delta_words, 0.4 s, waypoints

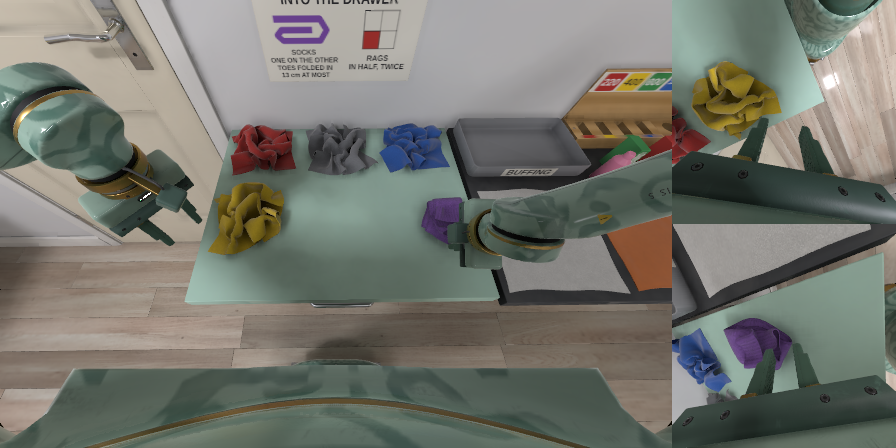R 243 464 233, 5 92 39, -4 40 -92, 26. L -258 369 205, 1 100 0, -64 1 -77, 43. Base. Head 0 60. Camera 1271, 0 87 50, 100 0 0

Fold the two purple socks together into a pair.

R left 10 up 30 near 15 tipnear 7 ccw 4 tipright 1 open 4 L up 1 cw 1 B500500500 E500500
